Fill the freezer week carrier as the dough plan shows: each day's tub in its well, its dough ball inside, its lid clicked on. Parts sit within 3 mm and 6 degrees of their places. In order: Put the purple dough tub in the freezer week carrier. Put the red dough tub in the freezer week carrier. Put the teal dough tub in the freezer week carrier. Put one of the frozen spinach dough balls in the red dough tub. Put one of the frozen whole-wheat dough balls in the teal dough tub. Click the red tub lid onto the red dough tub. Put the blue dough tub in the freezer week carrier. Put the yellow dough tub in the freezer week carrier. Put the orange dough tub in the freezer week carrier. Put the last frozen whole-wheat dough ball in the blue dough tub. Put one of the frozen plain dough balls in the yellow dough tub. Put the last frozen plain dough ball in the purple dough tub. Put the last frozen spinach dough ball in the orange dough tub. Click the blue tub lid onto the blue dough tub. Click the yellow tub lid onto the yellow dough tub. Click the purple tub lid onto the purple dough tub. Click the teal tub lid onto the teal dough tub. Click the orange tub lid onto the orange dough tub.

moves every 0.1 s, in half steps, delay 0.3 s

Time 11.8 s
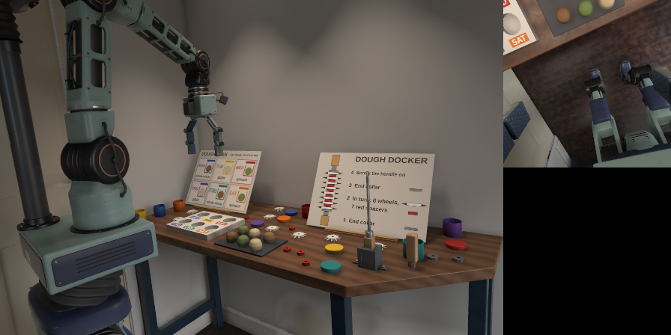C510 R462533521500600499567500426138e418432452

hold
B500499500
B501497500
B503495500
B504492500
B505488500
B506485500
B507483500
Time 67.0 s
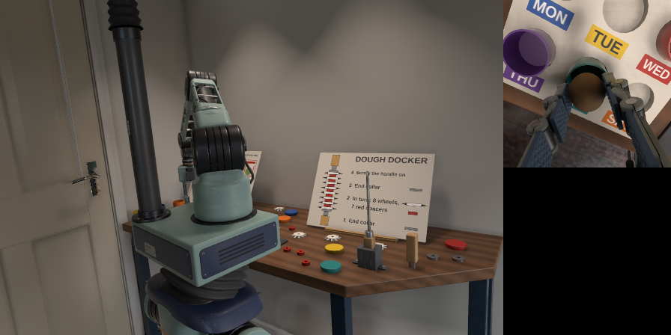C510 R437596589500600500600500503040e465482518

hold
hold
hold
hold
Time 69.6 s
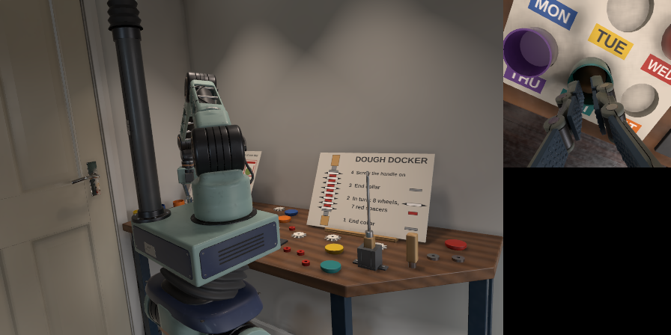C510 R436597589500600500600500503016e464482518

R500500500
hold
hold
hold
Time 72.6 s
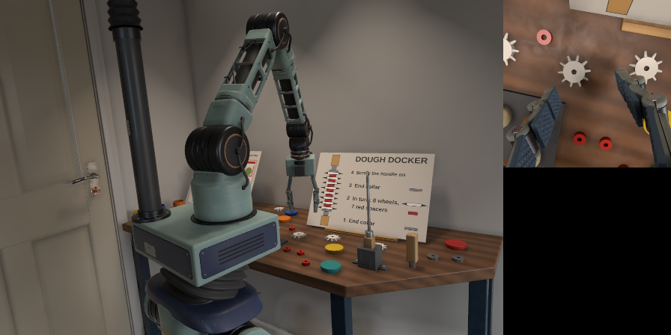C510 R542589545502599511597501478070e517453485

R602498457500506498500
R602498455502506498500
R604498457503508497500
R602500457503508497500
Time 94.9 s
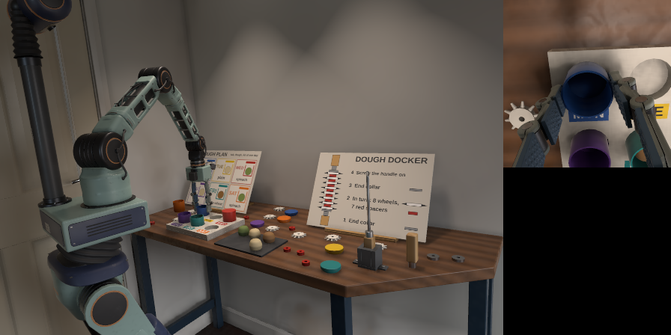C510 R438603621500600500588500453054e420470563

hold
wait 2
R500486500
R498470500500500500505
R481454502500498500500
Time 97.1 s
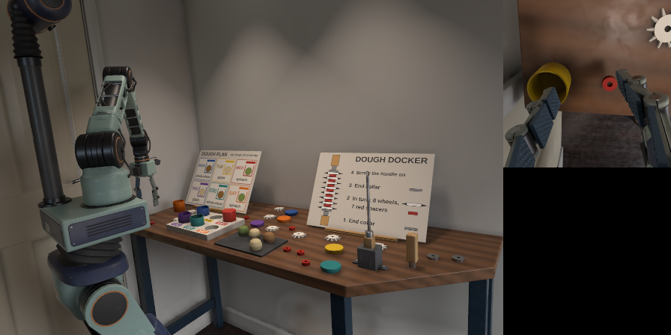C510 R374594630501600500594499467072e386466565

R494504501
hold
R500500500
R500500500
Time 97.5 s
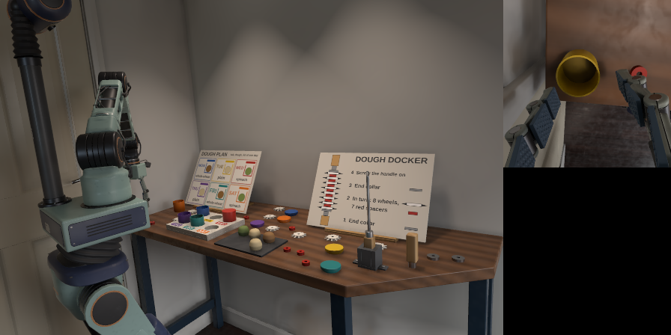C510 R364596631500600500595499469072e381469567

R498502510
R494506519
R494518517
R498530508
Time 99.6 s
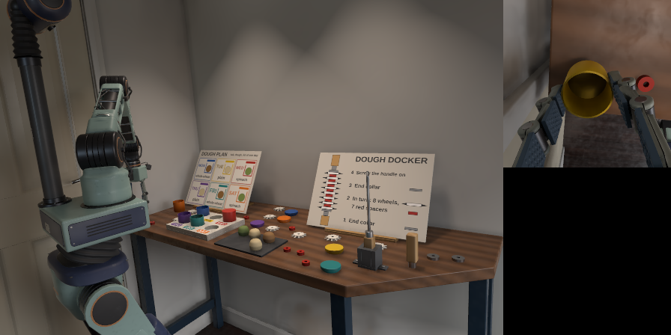C510 R365597634500600500596500471054e381473569

R599480470498490500500
R599490468498490500500
R599494468500490500500
R601498471500490500500
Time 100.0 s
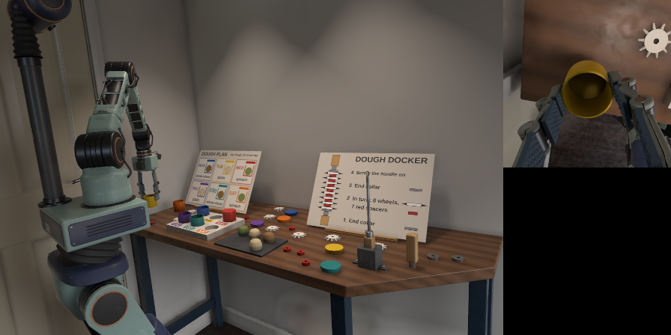C510 R382587629500600500597500478054e390462562

R601498469498490498500
R601500469498490498500
R599498470500490500500
R601500469500490500500
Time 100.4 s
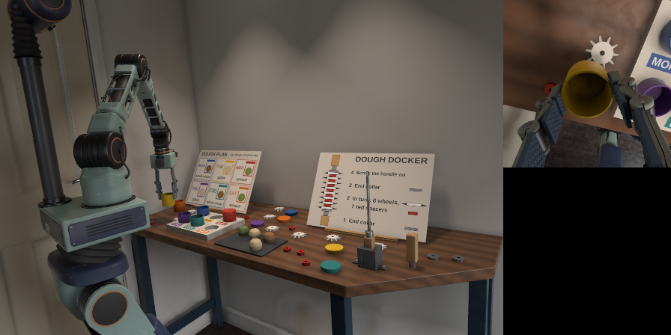C510 R404586622499600500599501485054e402458557

R601500469500490498500
R599500470498490498500
R599500468498490500500
R592504471500490500500
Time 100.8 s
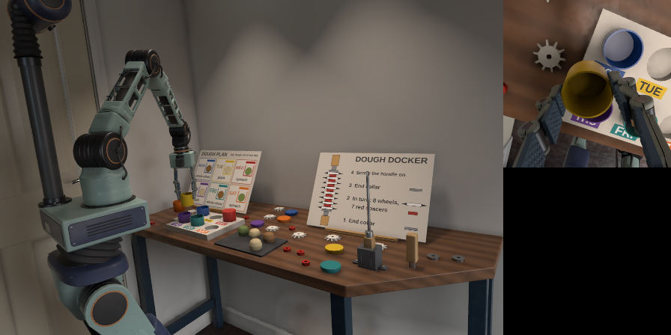C510 R426586616499600500600501493054e414456553

R583508475500492498500
R559510482500494498500
R537510488
R518506494
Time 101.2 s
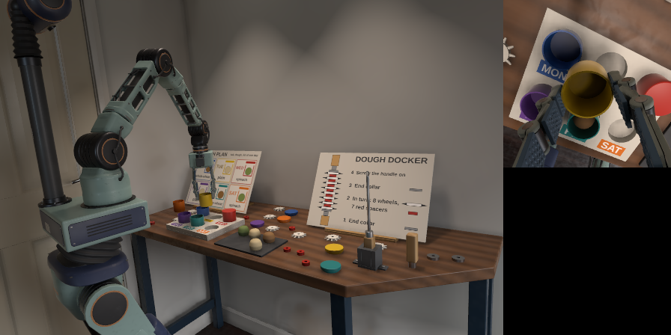C510 R448587609500600500600500501054e427457548

hold
hold
hold
hold
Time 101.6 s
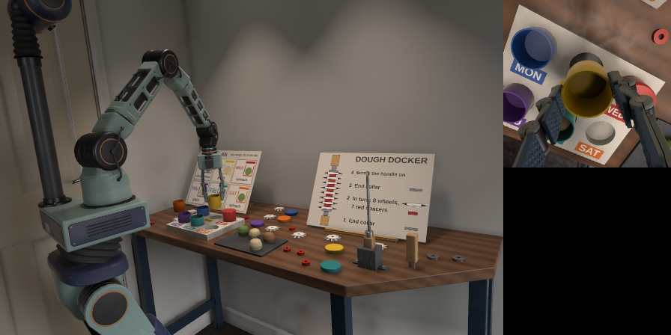C510 R454588607500600500600500503054e429458547

R500516502
R497534503
R498544502
R500542500500498500500
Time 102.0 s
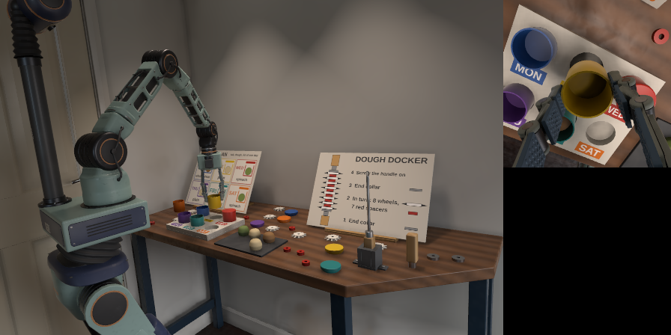C510 R453588607500600500600500503054e429458548

R500536500
R502528500
R500522500
R500522500
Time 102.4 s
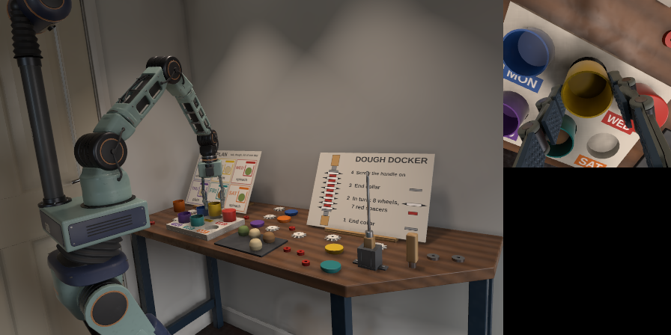C510 R453598608500600500600500504054e431463551

R500518500
R500512500500500500513
hold
hold
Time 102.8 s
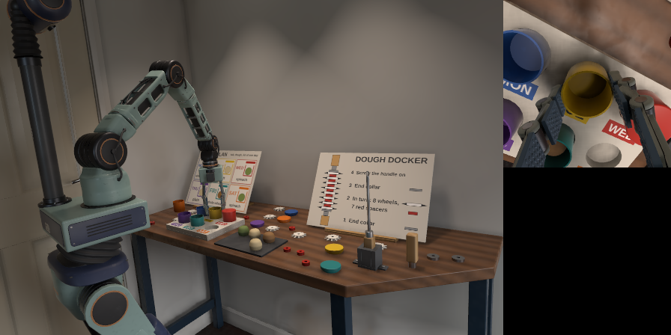C510 R453603608500600500600500504054e432466554

hold
hold
hold
R500486500
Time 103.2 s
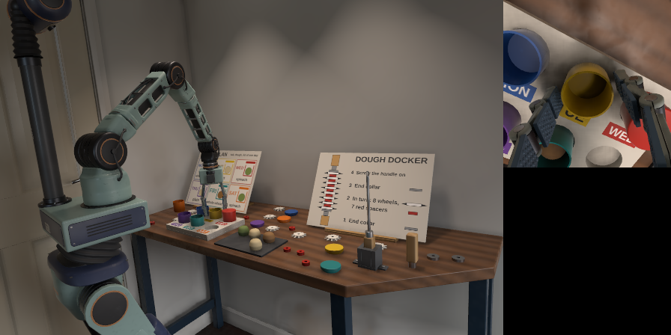C510 R453604608500600500600500504067e433467554

R497470503500500500505
R484454515
R470446532
R451462555
R437484572
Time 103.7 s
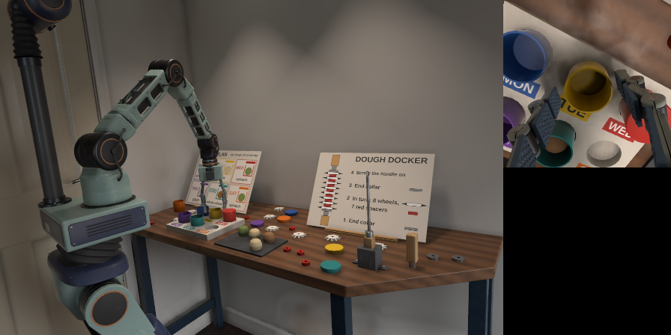C510 R453599608500600500600500503072e432465553

R430498579
R429500581
R430502579
R429504581
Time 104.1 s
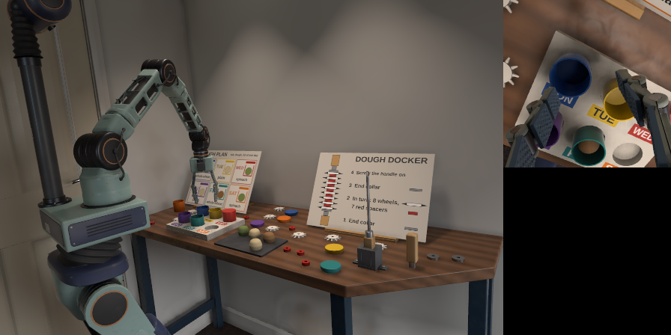C510 R441592621500600500600500504072e425464556

R429504581
R429504581
R429504581
R431504579
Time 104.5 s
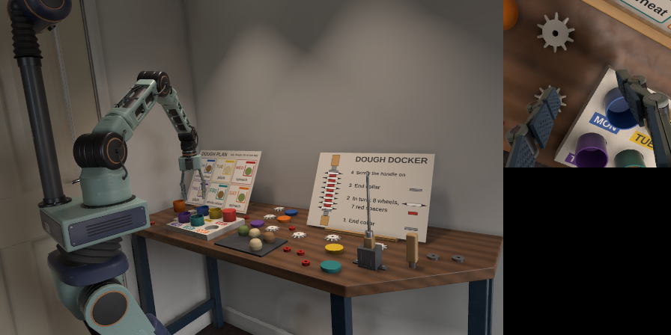C510 R426593638500600499600500504072e417472566

R434508576
R440512567
R456514550
R475512531
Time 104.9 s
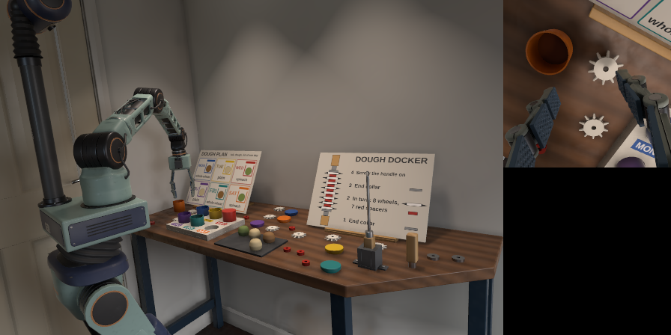C510 R410594656500600499600500504072e408485575

R489506514
hold
hold
hold
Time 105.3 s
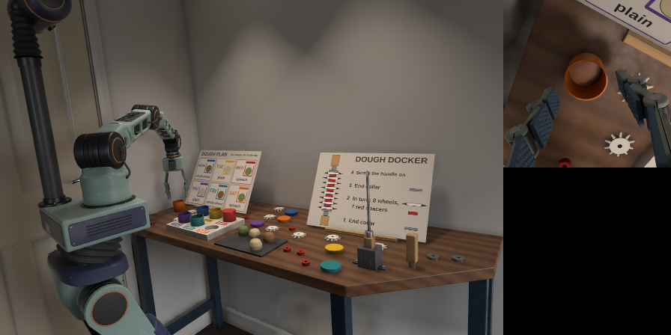C510 R402596665500600499600500504072e401500581

R502518500
R502536500
R502544500
R502536500500500500477
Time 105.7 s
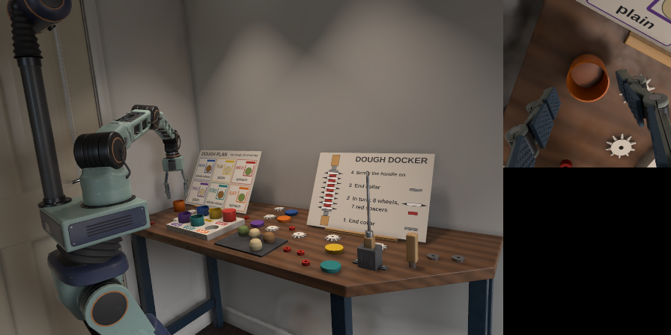C510 R402597665500600500600500504072e401500581

R500524500
R500512500
hold
hold
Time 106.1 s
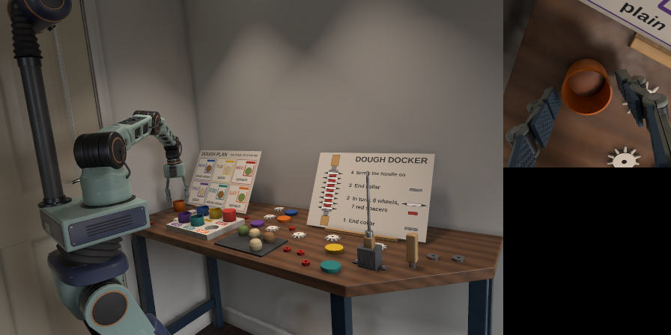C510 R402605665500600500600500504067e401506582

hold
R500502500500500500493
R500502500500500500504
hold
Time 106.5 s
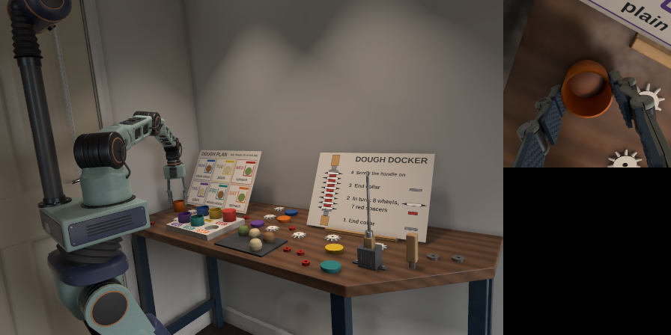C510 R402606665500600500600500504054e401506583

hold
R500484500
R502466498
R509438488
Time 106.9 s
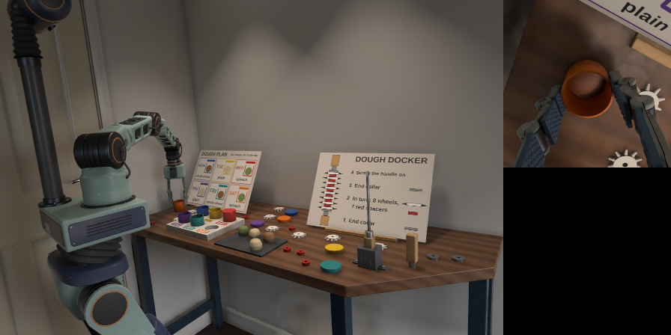C510 R402606665500600500600500504054e401506583

R517426469
R531430443
R542450419
R551470409
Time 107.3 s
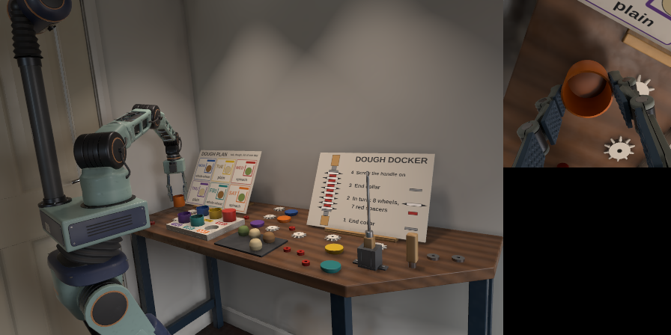C510 R403597663500600500600500504054e402500581

R552482405
R552492403
R552498403
R554500401
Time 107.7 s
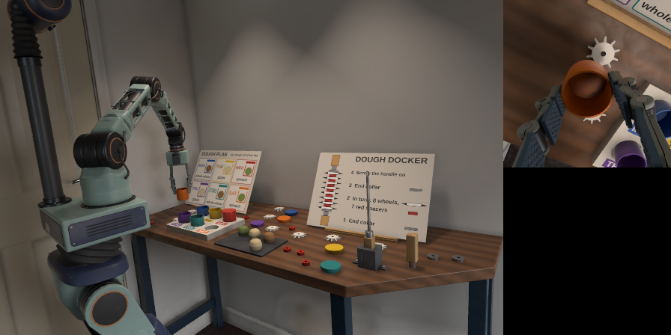C510 R413587646500600501600500504054e408476570

R554500403
R554500403
R554498405
R554498403
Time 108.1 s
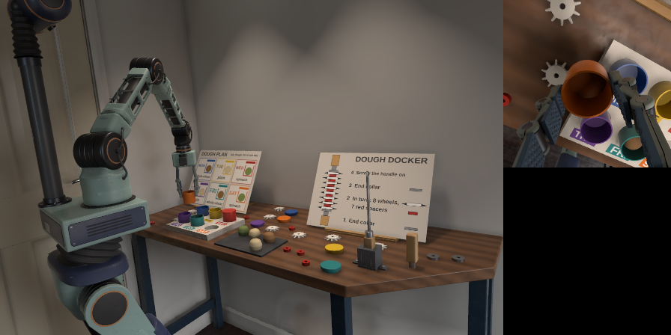C510 R425586624500600501600500504054e414462558

R554500403
R554500403
R554500403
R551502407
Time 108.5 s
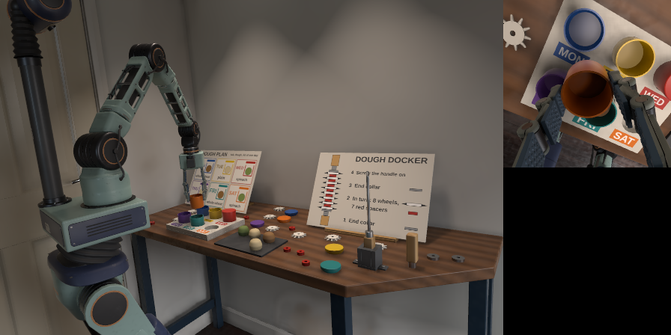C510 R437586603500600501600500504054e420453546

R547508416
R534512440
R520512463
R510506482
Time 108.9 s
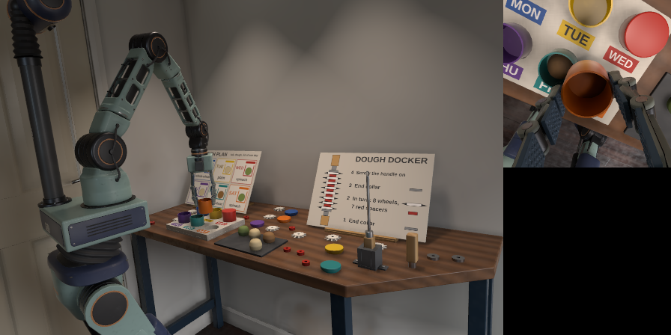C510 R448586582500600501600500504054e425447535

R503502495
hold
hold
R500514500
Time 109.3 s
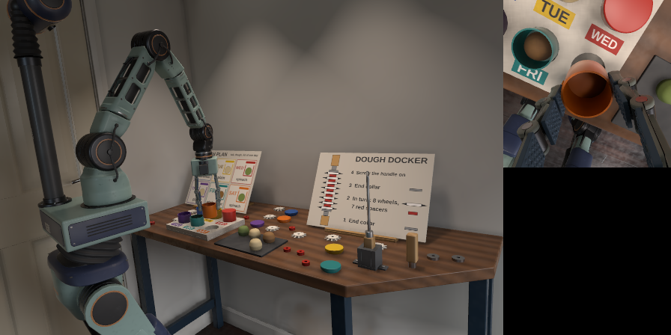C510 R452588575500600500600500504054e428447531

R500530500
R500542500
R502542500
R500536500
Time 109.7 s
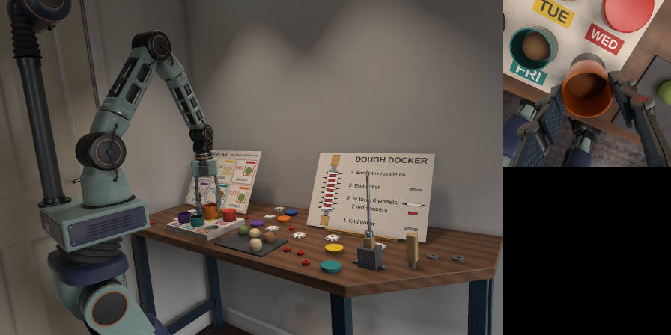C510 R452590575500600500600500504054e428447532

R500528502
R500524500
R500522500
R500516500
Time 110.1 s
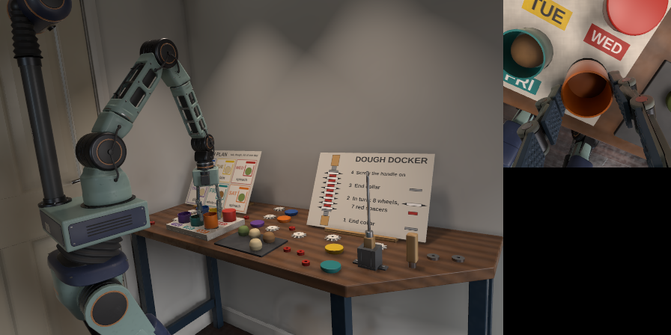C510 R452599575500600500600500504054e432452537

R500512500500500498513
hold
hold
hold
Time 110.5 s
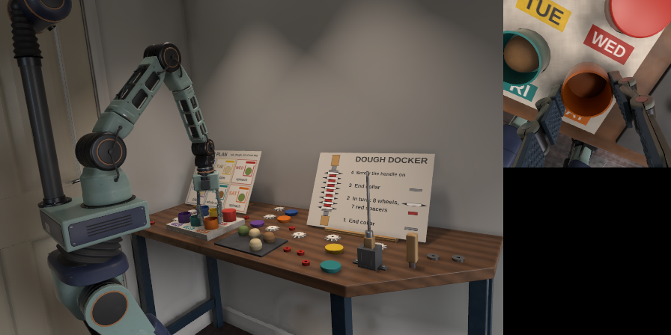C510 R452604575500600500600500504056e433455541

hold
hold
R500486500
R502468498500502500489
R518454485
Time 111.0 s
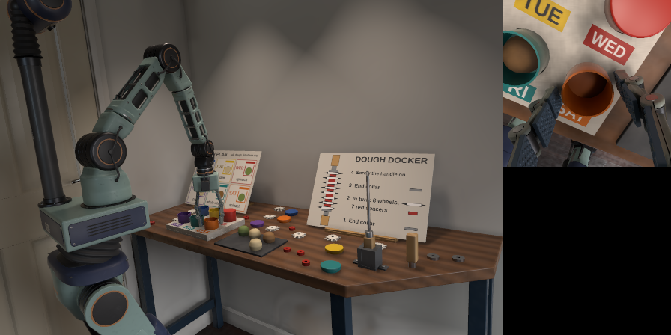C510 R452604575500600500600500504067e433455541

R539448474500502502500
R563464454500504502500
R580486442
R587500437500504500500
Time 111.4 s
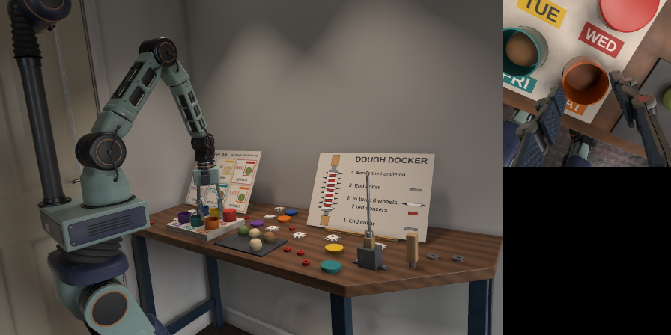C510 R455596573501600500600499503056e432451536

R590504436
R587506437500504500500
R588506435
R590506436498504498500
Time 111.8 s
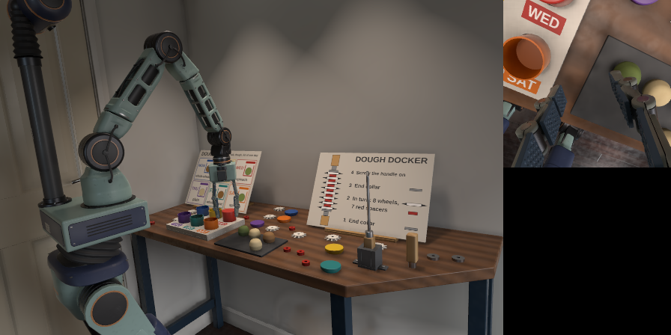C510 R472593561500600500600500500056e438450526

R589506438498504498500
R582510442500504498500
R573512446500504500500
R553514463
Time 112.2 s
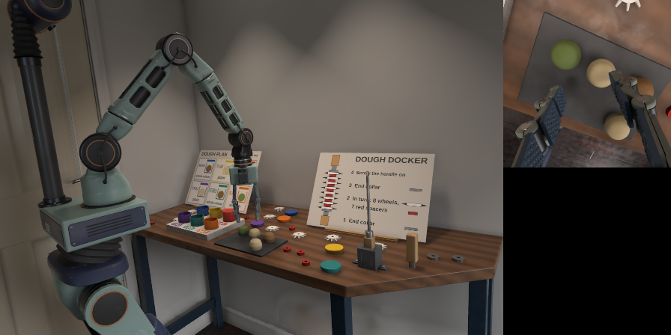C510 R494594546500600500600500497056e450455516

R534512477
R515508489
hold
hold
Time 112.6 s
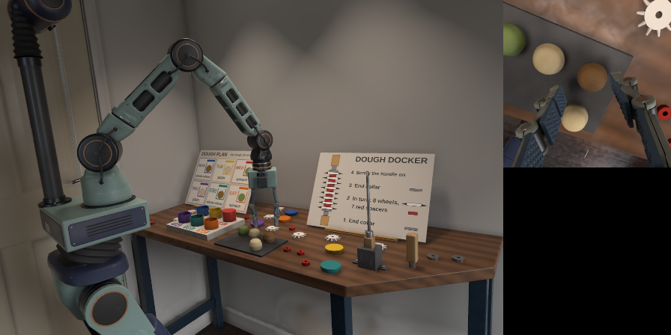C510 R506597538499600500600501495056e456459511

hold
hold
R498512502
R497526503
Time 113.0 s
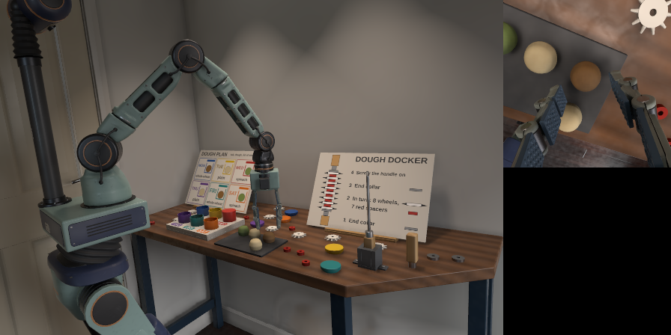C510 R507598537500600500600501495056e458460511

R497540503
R500542502
R500536502
R500528502500500498484
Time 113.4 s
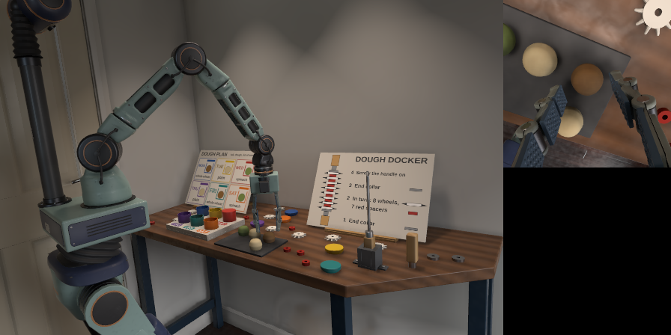C510 R506601537499600500600501495056e459462511

R500518500
R500510500
R500504500
hold
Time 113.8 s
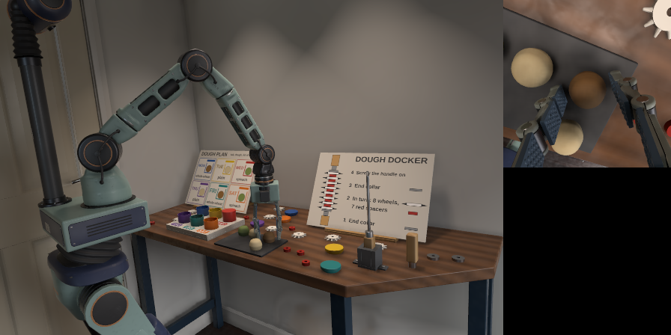C510 R506609538500600500600500495053e462466513

R500504500500500500497
hold
R500504500500500500490
hold
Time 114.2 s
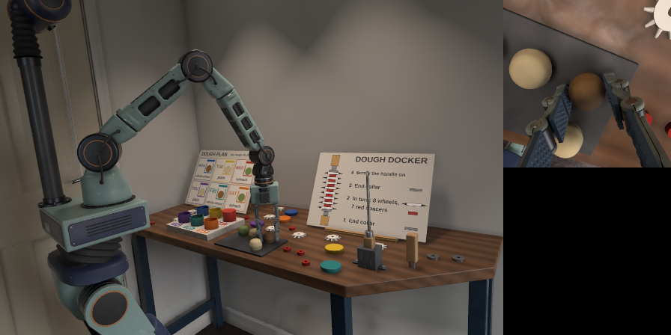C510 R506609538500600500600500495041e463467514

R500504500500500500504
hold
R500502500500500502505
hold
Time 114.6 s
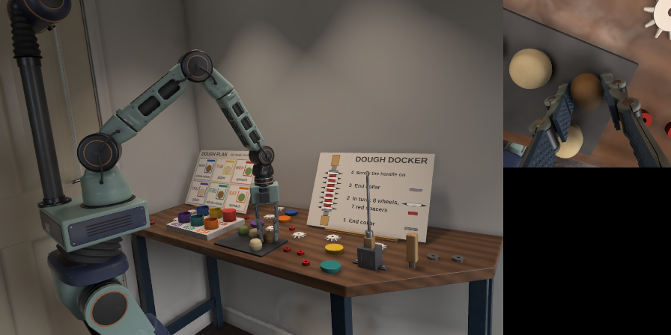C510 R506609538500600500600500495036e463467514

hold
hold
hold
hold
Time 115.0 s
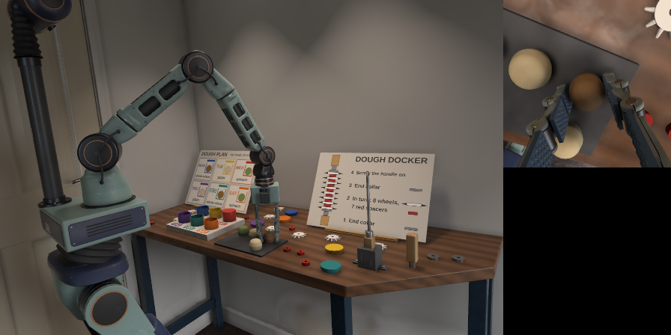C510 R506610538500600500600500495041e463467514

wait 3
R500486500
R498466502
R492442508
R484426519
R466430542500498500500
R449444563
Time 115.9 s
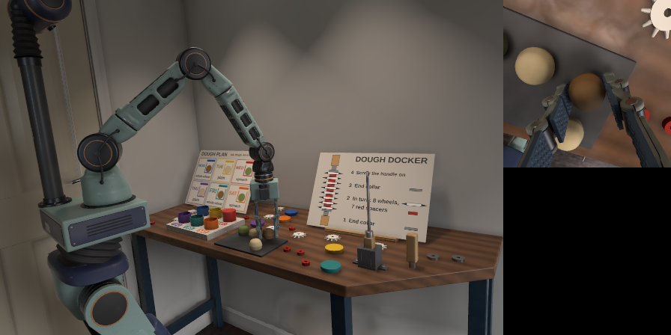C510 R506603538500600500600500495041e459463513

R439464575500498500500
R437478580500498500500
R433488582500498502500
R433494584500496502500
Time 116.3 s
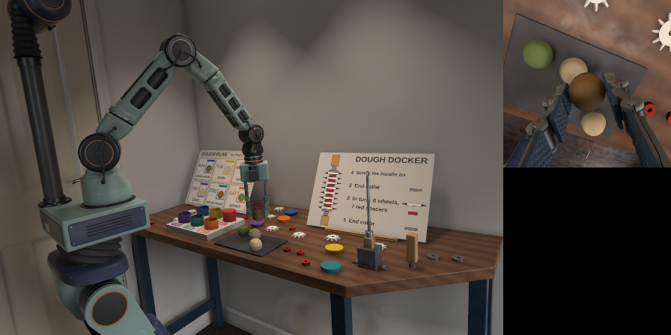C510 R496590550501600500600499496041e449454517

R433498584
R433500584
R433500582500498500500
R431500583
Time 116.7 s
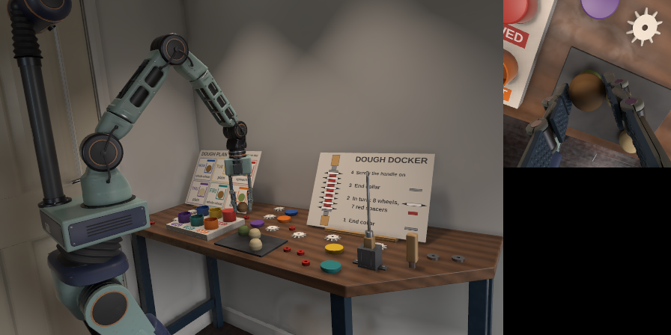C510 R483588566500600500600500498041e443452524

R433500584502498500500
R435500584502496500500
R433498584
R433498582
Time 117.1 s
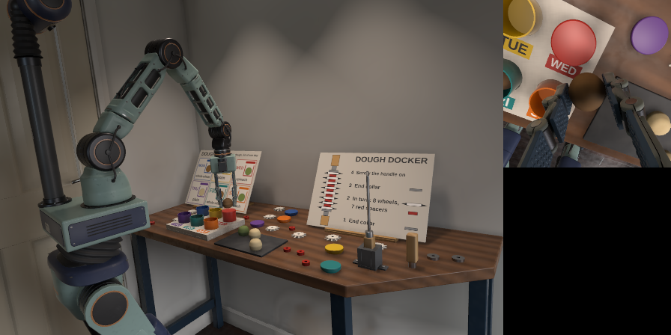C510 R468588584500600499600500499041e437453534

R433500582502498502500
R433500582502496502500e467520548
R436504578e465522548
R441506571e473524541
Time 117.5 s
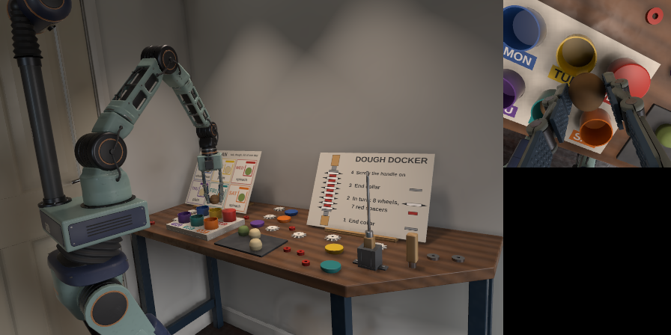C510 R453588602500600500600500501041e430456544

R460510551500498498500e483522531
R475512531e489516520
R488508516502500500500e496508509
R497502505
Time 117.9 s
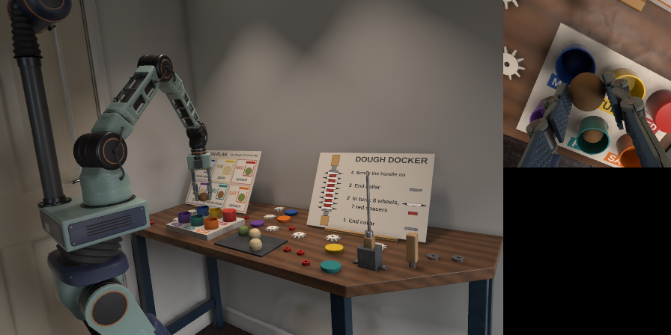C510 R440589618500600500600500503041e423461554

hold
hold
R502508498
R502516498
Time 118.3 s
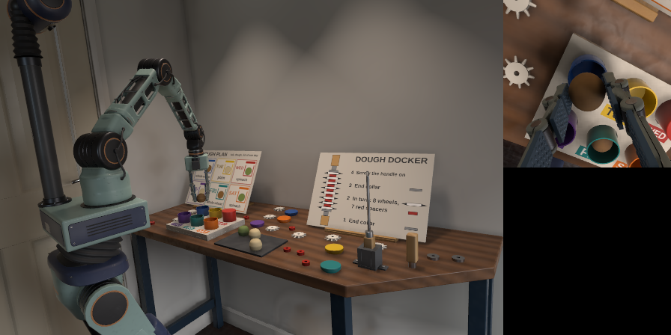C510 R437591621500600500600500503041e422463557

R502524500
R500526500
R500522500
R500514500
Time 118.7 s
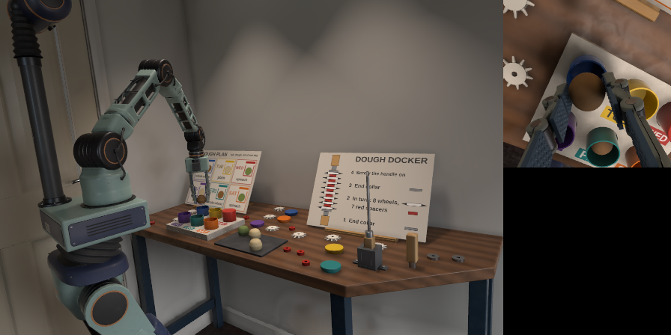C510 R438593621500600500600500503041e422464557

R500506500
R500504500500500500525
hold
hold
